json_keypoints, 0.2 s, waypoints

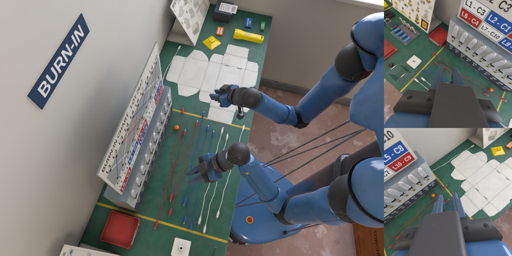R 487 -192 1106, 61 -35 -71, -50 -87 0, 22. L 487 190 1106, 61 36 -71, 50 -86 0, 22. Base. Camera 437 434 2066, 10 -42 -90, -96 -27 2
{"right": {"points": [413.1, -149.6, 1190.6, 497.0, -173.9, 1105.7, 476.0, -210.3, 1105.8]}, "left": {"points": [413.4, 147.3, 1191.0, 497.1, 171.9, 1106.1, 476.2, 208.0, 1106.1]}, "base": [0.0, 0.0, 0.000]}

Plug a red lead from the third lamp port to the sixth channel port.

{"right": {"points": [412.8, -148.4, 1169.2, 496.8, -172.8, 1084.4, 475.8, -209.2, 1084.4]}, "left": {"points": [413.5, 147.5, 1169.1, 497.3, 172.0, 1084.3, 476.4, 208.0, 1084.2]}, "base": [0.0, -0.2, 0.000]}
